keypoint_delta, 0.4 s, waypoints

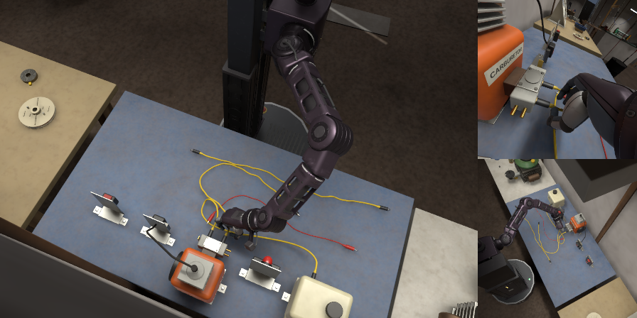R -12 1132 276, -19 95 -24, -81 -1 58, 9, tips 14 24 91, 14 55 92, 6 36 62, -8 34 55, -18 33 50. Base. Camera 1197, 2 91 42, 100 -2 0

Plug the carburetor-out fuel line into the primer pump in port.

R527460548506499500510500489t500501500i499500499m500500500r500500500l500500500
